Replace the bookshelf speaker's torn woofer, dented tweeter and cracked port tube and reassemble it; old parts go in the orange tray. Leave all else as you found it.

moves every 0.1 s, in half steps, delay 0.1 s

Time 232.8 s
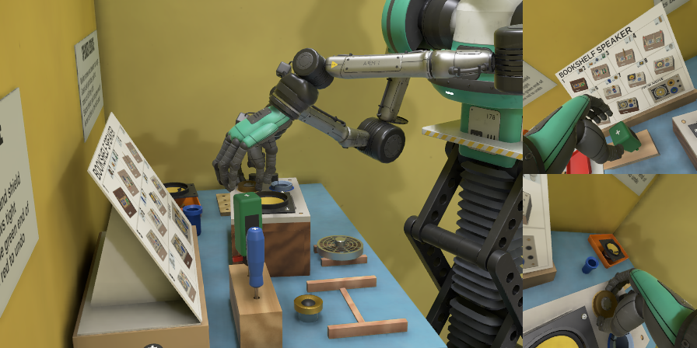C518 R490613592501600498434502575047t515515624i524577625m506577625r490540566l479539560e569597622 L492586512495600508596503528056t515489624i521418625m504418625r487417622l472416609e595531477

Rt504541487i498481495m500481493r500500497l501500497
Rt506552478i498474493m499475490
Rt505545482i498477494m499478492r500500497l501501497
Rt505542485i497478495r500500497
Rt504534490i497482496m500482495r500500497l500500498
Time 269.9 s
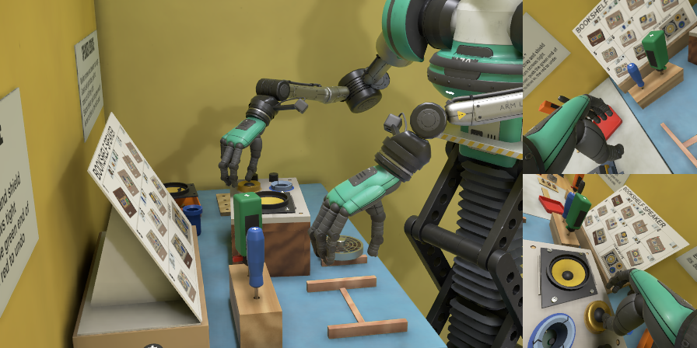C518 R487609588493599491436488424050t507518623i524584625m506584625r490540566l478539560e563576671 L531600466501600500599499511056t515489624i521418625m504418625r487417622l472416609e637532457

R517502520507500493500t503490500
R511516514511500492500t508499501
R504526504511500492500t508504501
R500520500
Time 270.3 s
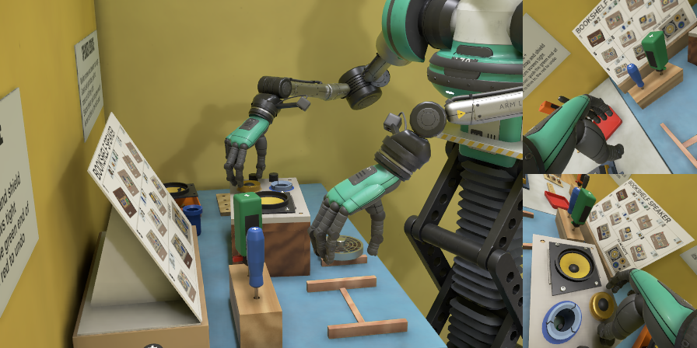C518 R490611591498600497435497424062t512507624i524584625m506584625r490540566l478539560e562574672 L531600466501600500599499511056t515489624i521418625m504418625r487417622l472416609e637532457

R499508499503500497500
hold
hold
R501500501i499497500m500497500
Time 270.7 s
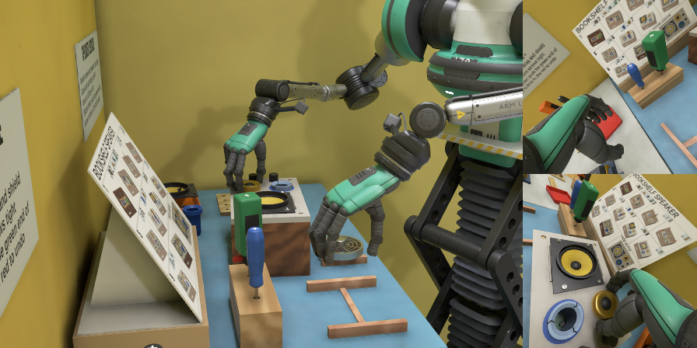C518 R490612591500600498435499424060t514509625i524584625m506584625r490540566l478539560e561574672 L531600466501600500599499511056t515489624i521418625m504418625r487417622l472416609e637532457

R500502500t501506500i499495500m500495500
R500502500t501510500i500495500
Ri500495500m500495500
Rt500503500i500495500m500495500
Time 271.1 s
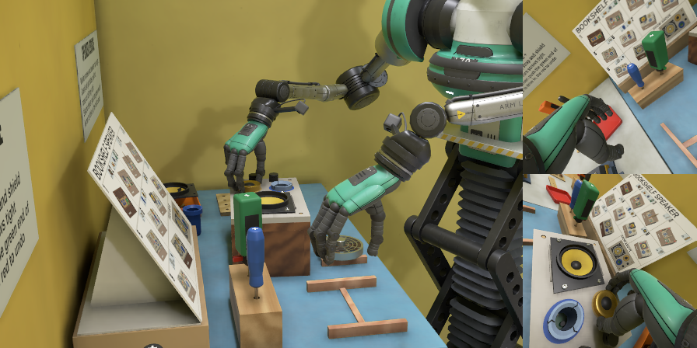C518 R490612591500600498435499424049t515515625i524579625m506580625r490540566l478539560e561574672 L531600466501600500599499511056t515489624i521418625m504418625r487417622l472416609e637532457

Rt500500499i500499500m501500500
Rt501522495i499490498m500491497r500500499l501500499
Rt504543485i498479495m500481493r500500497l501500497
Rt506555475i497471492m499474490
Rt506551477i497473493m499476491r500500497l501500497
Rt506549478m499475491r500500497l501500498
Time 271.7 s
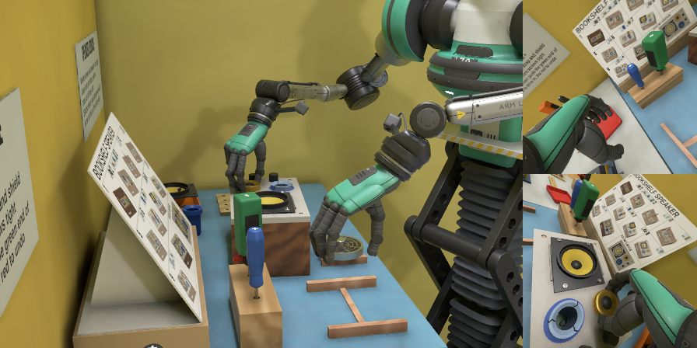C518 R490613591500600498435499424042t515519624i524576625m506576624r490540563l479539557e562574672 L531600466501600500599499511056t515489624i521418625m504418625r487417622l472416609e637532457

Rt505544483i498476494m500478493l501500498
Rt504536488i498480496m500482495r500500497l500500498
R500500500500504500500t503529492i498484497m500486496l500500498
R500500500500516500500t503531491i498483497m500485496r500501497l500500498
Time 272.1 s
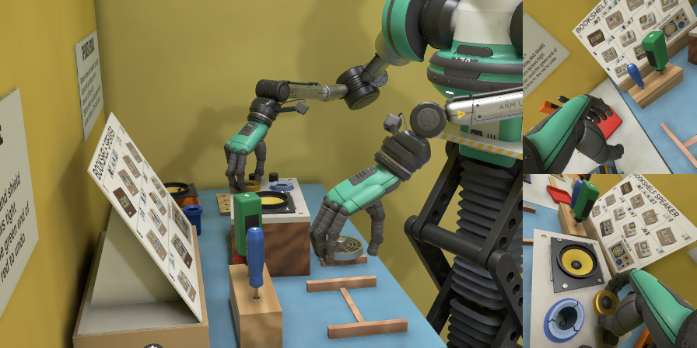C518 R490612591500600498435499424043t515518624i524576625m506576625r490540560l479539554e562574672 L531600466501600500599499511056t515489624i521418625m504418625r487417622l472416609e637532457

R500500500500532500500r500501497l500501498
R500500500500540500500
R500500500500542500500r500501498
R500500500501542501500l500501499
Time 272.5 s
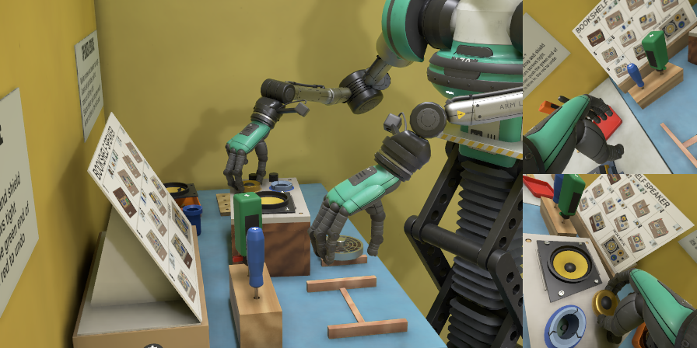C518 R490612591500600498422499437043t515518624i524577625m506576625r490541557l479540552e564577670 L531600466501600500599499511056t515489624i521418625m504418625r487417622l472416609e637532457

R501498499501542501500
R500498500500542500500r499502499l500501499
R500498500500542500500
R500498500500542500500
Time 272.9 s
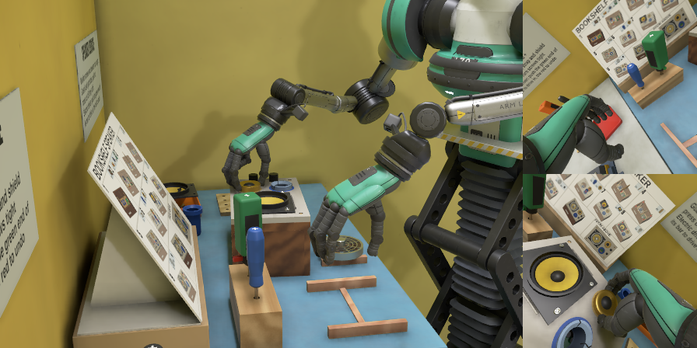C518 R490613592499600499407499463043t515518624i524577625m506576625r490542556l478541551e567583665 L531600466501600500599499511056t515489624i521418625m504418625r487417622l472416609e637532457

R500498500500540500500
R500498500500540500500
R500498500501542499500
R500498500501542499500
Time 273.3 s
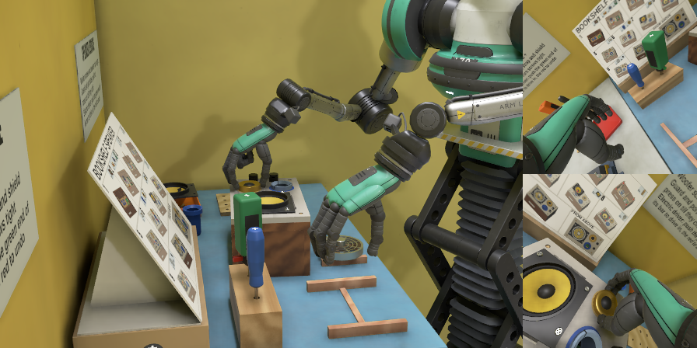C518 R490613592499600498400499491043t515518624i524576625m507576625r490543556l478542551e568588658 L531600466501600500599499511056t515489624i521418625m504418625r487417622l472416609e637532457

R500498500500542500500
R500498500500542500500
R500498500500542500500
R500498500500540500500
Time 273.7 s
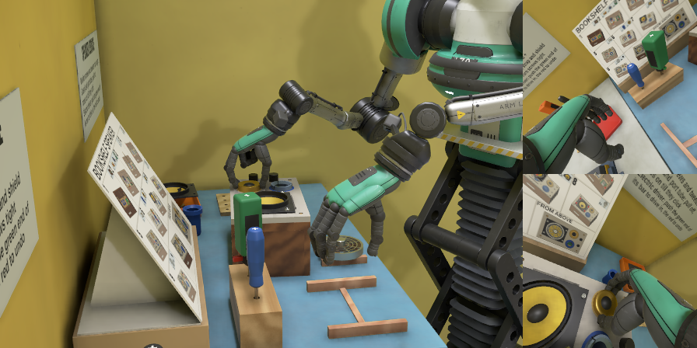C518 R490613592500600498402500522043t515518624i524576625m507576625r490543556l478542551e567592649 L531600466501600500599499511056t515489624i521418625m504418625r487417622l472416609e637532457

R500498500500540500500e486510460
R500498500501542499500
R499498501501542499500
R499498501500542500500
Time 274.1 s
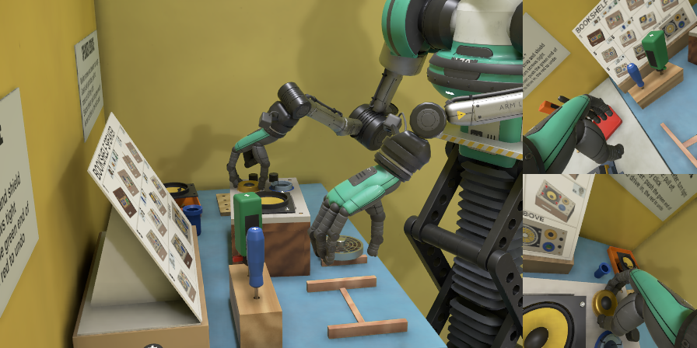C518 R490613592500600499415501552043t515518624i524576625m506576625r490543556l478542551e565595638 L531600466501600500599499511056t515489624i521418625m504418625r487417622l472416609e637532457

R500498500500538500500
R500498500500524500500
R499498501500510500500t504533491
hold
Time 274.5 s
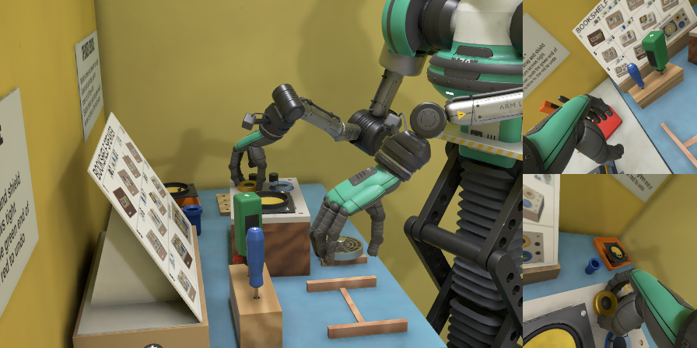C518 R491613592500600498428501569043t515518624i524576626m506576625r490543556l478542551e564595632 L531600466501600500599499511056t515489624i521418625m504418625r487417622l472416609e637532457

hold
Rt502517497i499492499m500493498
Rt499500500i500500501m500500501
Rt500499500i500501500m500501500
Rt500499500i500502500m500502500
Rt500499499i500502499m500502499
Rt500499500i500503500m500503500
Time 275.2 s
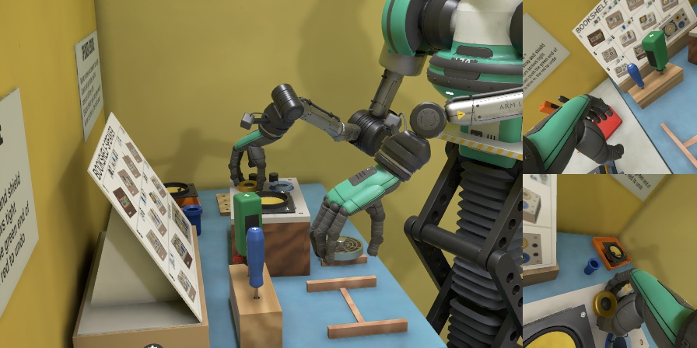C518 R490613592500600498429501570049t515514624i524578625m506578625r490543556l478542551e564595632 L531600466501600500599499511056t515489624i521418625m504418625r487417622l472416609e637532457

Rt500492500i500508500m500508500r500498504l500499503
Rt500494500i499505500m500506500r500499504
Rt500497500m500503500r500498507l501498506
Rt500501500r500500504l501499503
Rr500500503
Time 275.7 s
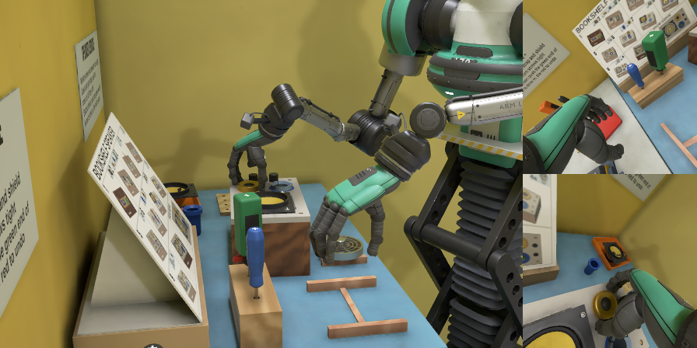C518 R490613592500600498429501570061t515508624i524584626m507584625r490542560l478540554e563595632 L531600466501600500599499511056t515489624i521418625m504418625r487417622l472416609e637532457

Rr500500502l500500502
R500500500500476500500r500500502
R500500500500432500500r500500502
R500498500499398499500l501500502e518476609
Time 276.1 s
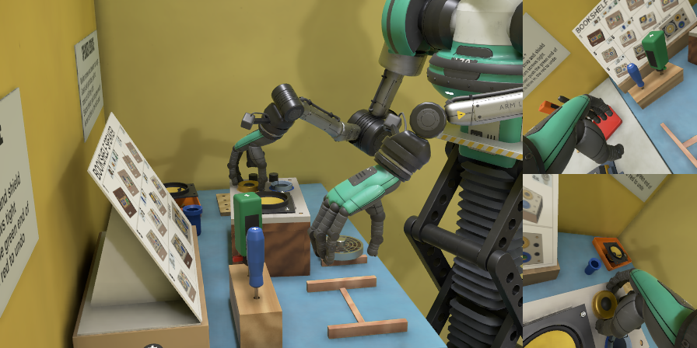C518 R490613592500600498425501566059t515509625i523584626m507584625r490541564l478539558e564595634 L531600466501600500599499511056t515489624i521418625m504418625r487417622l472416609e637532457

R501498501499386499500r500499501
R501498501497384500500r500499501
R501498499499382501500
R500498497499382501500
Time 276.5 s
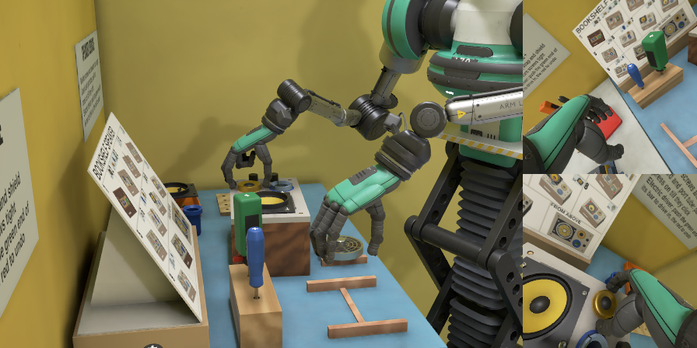C518 R490613592501600499401501487059t515509625i523584626m506584625r490541566l479539559e567586661 L531600466501600500599499511056t515489624i521418625m504418625r487417622l472416609e637532457

R499498499497382500500
R499496501497408500500
R499496501496452501500
hold
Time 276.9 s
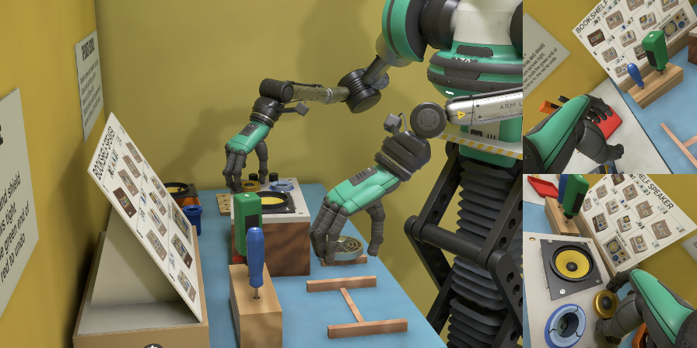C518 R490612591500600499434500425059t515509625i523584626m506584625r490540566l479539559e561574672 L531600466501600500599499511056t515489624i521418625m504418625r487417622l472416609e637532457

hold
hold
Rt500505500i500495500m500495500
Rt500510500
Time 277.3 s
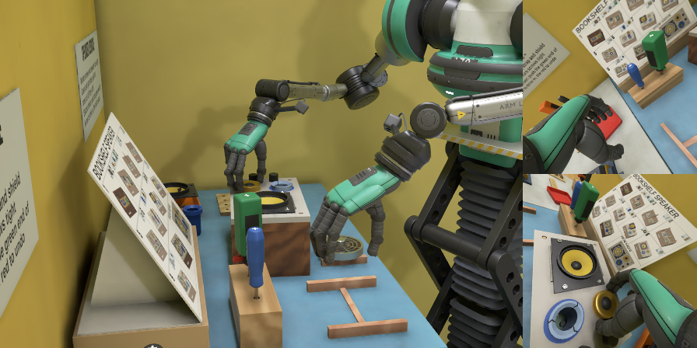C518 R490612591500600498436498423059t515509625i523584626m506584625r490540566l479539559e561574672 L531600466501600500599499511056t515489624i521418625m504418625r487417622l472416609e637532457

Rt500505500i500495500m500495500
Rt500504500i500495500m500495500
Rt500500499i500499500m500499500
Rt501522495i499490498m500491497r500500499l500500499
Rt504542486i498480495m499481493r500500497l500500497
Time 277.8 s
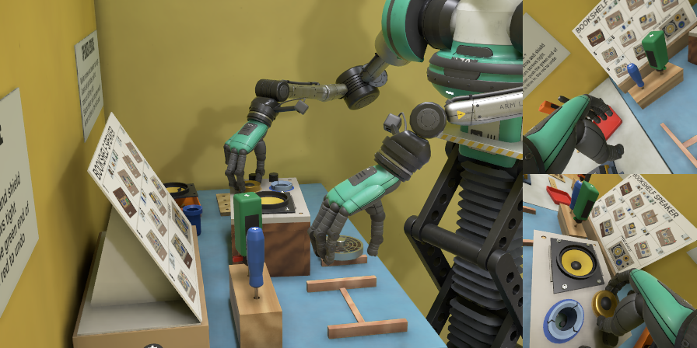C518 R490612591500600498435498424045t515517624i523577625m506577625r490540566l479539559e561574672 L531600466501600500599499511056t515489624i521418625m504418625r487417622l472416609e637532457

R500498500t506552477i498473492m499475490
Rt505547481i498476494m499477492r500500497l501500497
Rt505544483r500500497l501501498
Rt504538487i498480495m500481494l501501498
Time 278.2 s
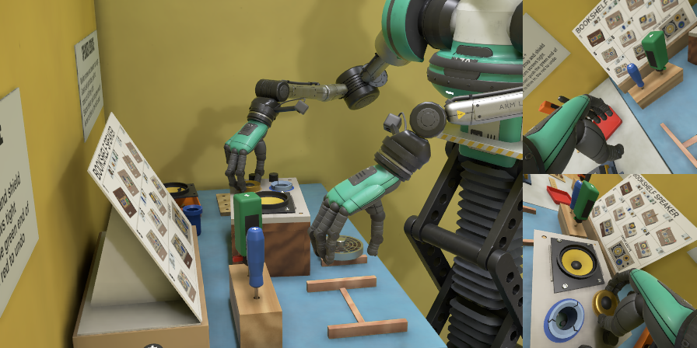C518 R490612591500600498435499424042t515519624i524576625m506576625r490540562l479540556e561574672 L531600466501600500599499511056t515489624i521418625m504418625r487417622l472416609e637532457

Rt503530491i498484497m500485496r500500497l500500498
Rt502522495i499489498m500489498l500500498
R500498500500508500500t502528493i498486498m500486497r500501497l500500498
R500498500500524500500t503531492i498484497m500485496l500501498
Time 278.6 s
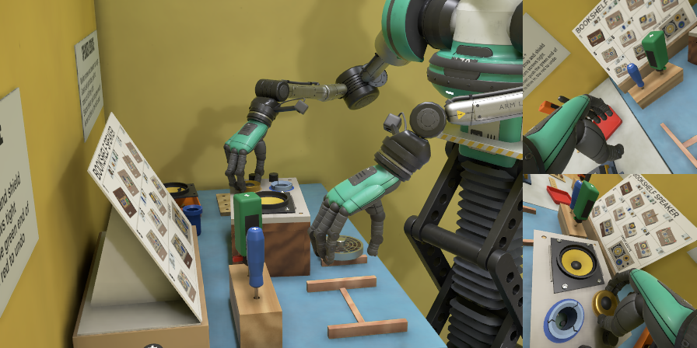C518 R490612591500600498435499424043t515518624i524576625m506576625r490540559l479540553e561574672 L531600466501600500599499511056t515489624i521418625m504418625r487417622l472416609e637532457

R501500499500538500500t503532491r500501498l500501498
R500500500500542500500r500501498
R500500500500542500500l500501499
R500500500500542500500r499501499
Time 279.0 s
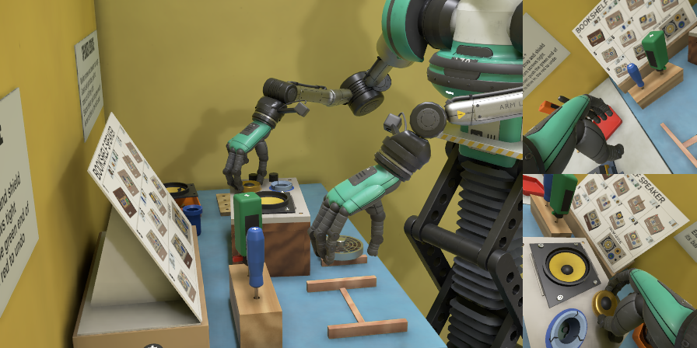C518 R490612591500600498416499446043t515518624i524576625m506576625r490542556l478541551e565579669 L531600466501600500599499511056t515489624i521418625m504418625r487417622l472416609e637532457

R500498500500542500500
R500500500500542500500
R500500500501540499500
R500498500501540499500
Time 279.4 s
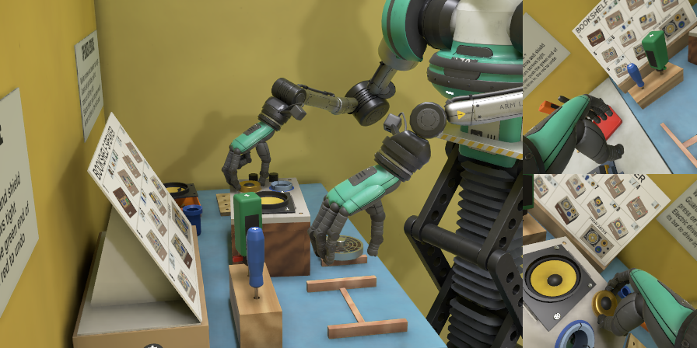C518 R490612592500600498404500473043t515518624i524576625m506576625r489542556l478542551e567584663 L531600466501600500599499511056t515489624i521418625m504418625r487417622l472416609e637532457

R500500500501542501500
R500500500501542501500
R500498500500542500500
R500500500501542499500
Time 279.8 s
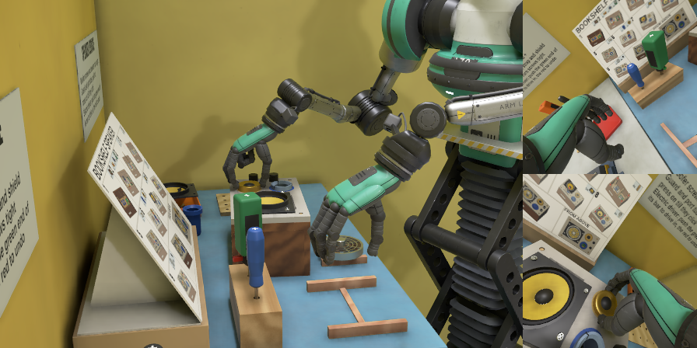C518 R490613592500600498400500502043t514518624i524576625m506576625r489542556l478542551e567589655 L531600466501600500599499511056t515489624i521418625m504418625r487417622l472416609e637532457

R500500500501542499500
R500500500500542500500
R499500501500542500500
R499498501500542500500t507532491m499484495r500501500
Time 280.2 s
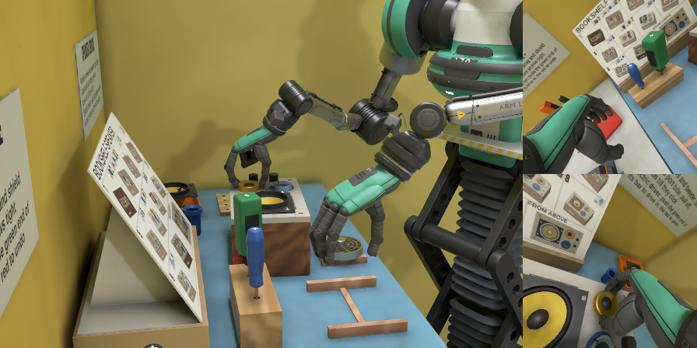C518 R490613592500600498405501531043t512518624i524576625m507576625r489542556l478542551e566593646 L531600466501600500599499511056t515489624i521418625m504418625r487417622l472416609e637532457

R500498503501536499500
R500500503501526499500
R500500503500518500500e492502486
R500498503500516500500t511532491
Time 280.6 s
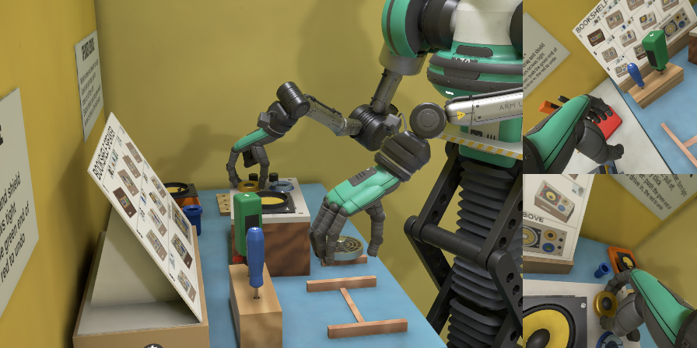C518 R490613591500600498412501548043t510518624i525575625m507576625r490543556l478542551e565594641 L531600466501600500599499511056t515489624i521418625m504418625r487417622l472416609e637532457

R501498504500516500500
R501500501500496500500t514532491
hold
Rt515532491i496485497
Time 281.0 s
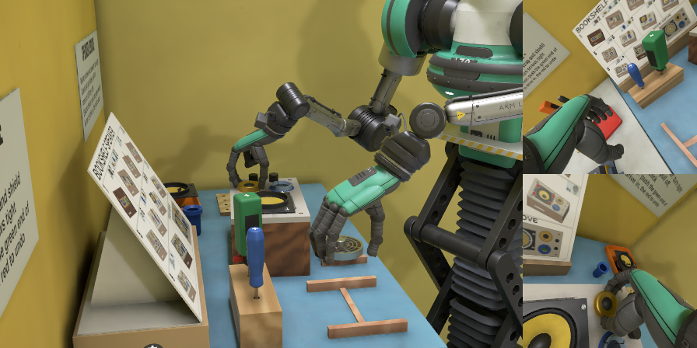C518 R490613591500600498413501549043t511518624i525575625m507577625r490543556l478542551e565594641 L531600466501600500599499511056t515489624i521418625m504418625r487417622l472416609e637532457

hold
hold
R500498500t508517497i498492499m499491498
Rt501500500i501500500m500499500
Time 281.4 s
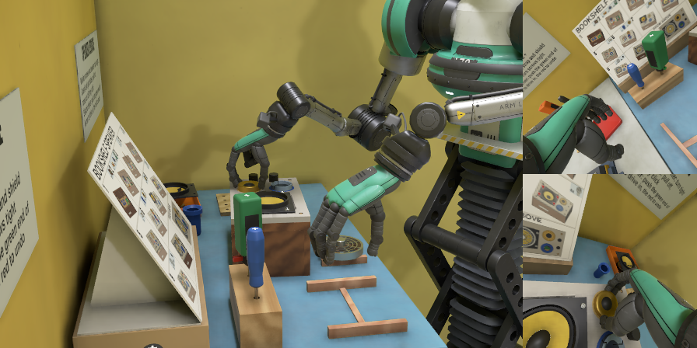C518 R490613591500600498412501548044t511517624i525576626m506577625r490543556l478542551e565594641 L531600466501600500599499511056t515489624i521418625m504418625r487417622l472416609e637532457

R500496503t500499500i500501500m500501500
R501494501t500499500i500502500m500502500
R500490500t500499500i500502500m500502500
R500486500t500498500i500502500m500503500
R500484500t502492500i499507500m500507500r500499504l500499503
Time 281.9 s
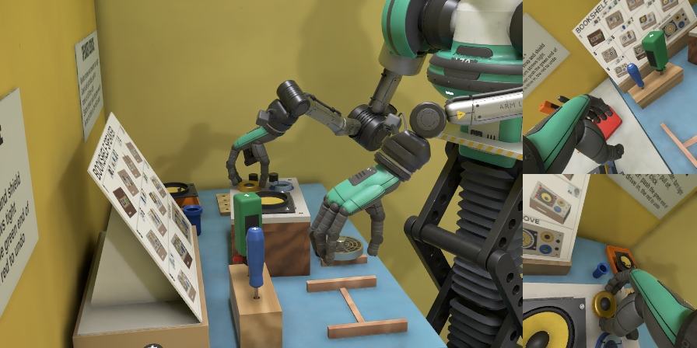C518 R490612592500600498413501549048t511515624i525578626m506579626r490543556l478542551e564594640 L531600466501600500599499511056t515489624i521418625m504418625r487417622l472416609e637532457

R500484500t503494500i499505500m500505500
R500488500t503497500m500502500r500498507l501498506
Rt502500500l501499503
Rt502501500r500501503l500500503
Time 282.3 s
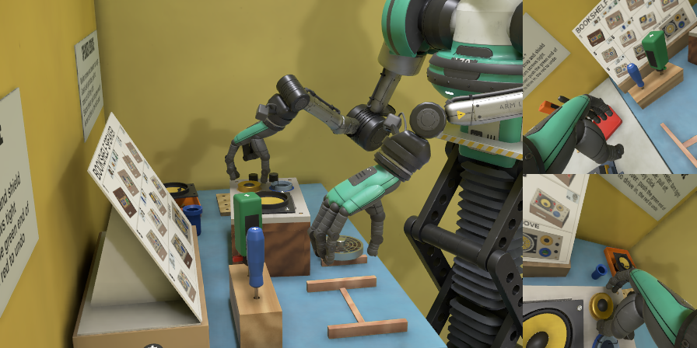C518 R490609592500600498413501549059t513509624i524583626m506584626r490541562l478540556e563594640 L531600466501600500599499511056t515489624i521418625m504418625r487417622l472416609e637532457

Ri499500500r500500502l500500502
Rr500500502
Rt500498501i499503501m499495498
Rt500491501i497511501m499481489l501499501
Rt500484500i494517499m499463468
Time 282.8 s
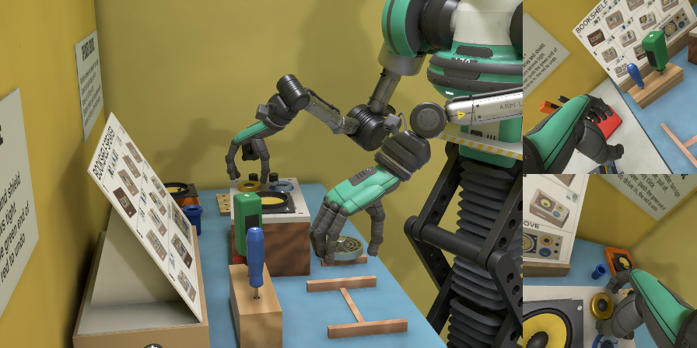C518 R490609592500600498413501549059t515509625i523586626m506580624r490541565l478540558e563594640 L531600466501600500599499511056t515489624i521418625m504418625r487417622l472416609e637532457

Rt500482498i493517497m500467460r500499501
Rt500487498m501482463
hold
hold
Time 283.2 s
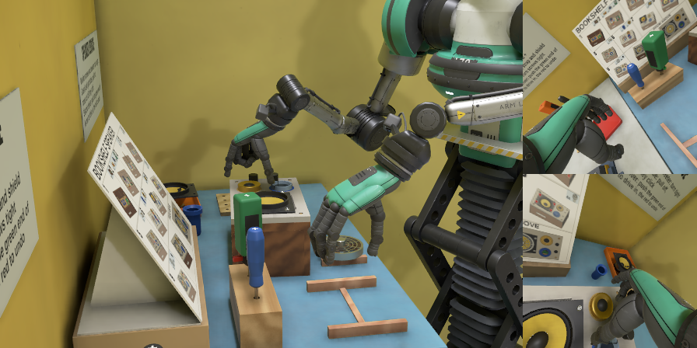C518 R490609592500600498413501549070t515488623i516605624m506543577r490540566l479539559e563594640 L531600466501600500599499511056t515489624i521418625m504418625r487417622l472416609e637532457

Ri499501500
Rm500500499
hold
Lt500502500i500497501m500499500
